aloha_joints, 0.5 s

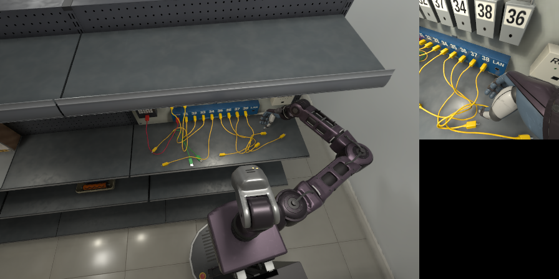R joints 88 78 -89 99 103 -57 35, 477 -300 1167, -20 53 -83, 96 -7 -28, 25, tips 13 20 104, 18 58 105, 3 59 105, -10 58 102, -23 60 92. Torso joints 837. Base. Camera 4 100 2001, 48 -13 -87, -28 -96 -1
[1.527, 1.363, -1.561, 1.720, 1.806, -0.989, 0.604, 0.32, 0.013, 0.020, 0.104, 0.018, 0.058, 0.105, 0.003, 0.059, 0.105, -0.010, 0.058, 0.102, -0.023, 0.060, 0.092, 0.837, 0.000, 0.000, 0.000]

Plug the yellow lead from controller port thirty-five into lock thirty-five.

[1.525, 1.452, -1.509, 1.905, 1.702, -0.969, 0.161, 0.31, 0.013, 0.020, 0.104, 0.018, 0.058, 0.105, 0.003, 0.059, 0.105, -0.010, 0.058, 0.102, -0.023, 0.061, 0.092, 0.837, 0.000, 0.000, 0.000]
